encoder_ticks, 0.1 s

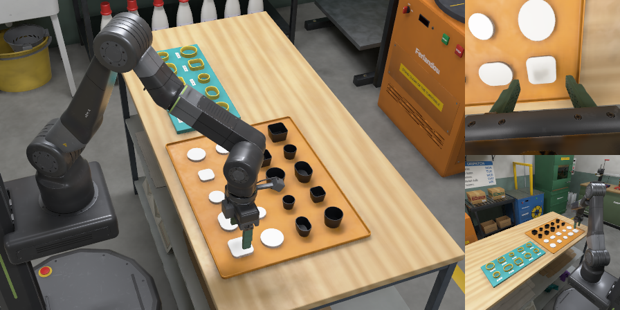R joints 38 40 79 0 61 -37, 435 -376 889, -1 0 -100, -1 -100 0, 71. Torso joints 388. Base. Camera 69 -1273 2015, 27 69 -67, 94 -35 1
2479,2499,2950,2045,2747,1625,71,388,0,0,2048

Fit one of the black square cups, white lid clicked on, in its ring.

2478,2506,2957,2046,2729,1624,71,388,0,0,2048
